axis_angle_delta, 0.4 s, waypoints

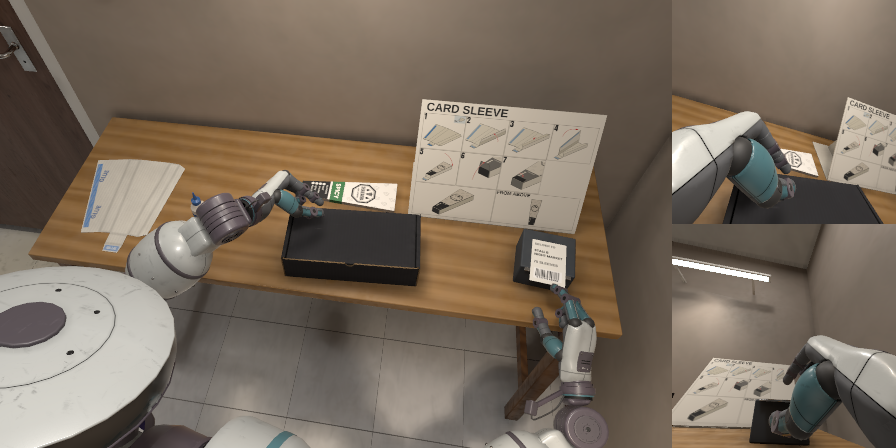R 713 -528 80, 80 53 -26, 42 -20 88, 31, tips 22 22 153, 22 93 155, 9 54 93. L 728 24 145, 37 -69 -62, -89 -46 0, 4, tips 22 -35 153, 25 -65 155, 9 -54 93. Base. Camera 73 -336 1082, 53 25 -81, 39 -92 -3

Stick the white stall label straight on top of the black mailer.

right position: 0.6 -0.6 -0.3; rotation: -0.39 -0.60 -0.70 4.2; gripper: 3.1; thumb: 0.0 0.0 0.0; index: 0.0 0.1 0.0; middle: -0.1 0.0 0.0
left position: 0.0 0.0 0.0; gripper: 0.1; thumb: 0.0 -1.0 0.0; index: 0.0 -0.1 0.0; middle: 0.0 0.0 0.0
base: 0.0 0.0 0.0
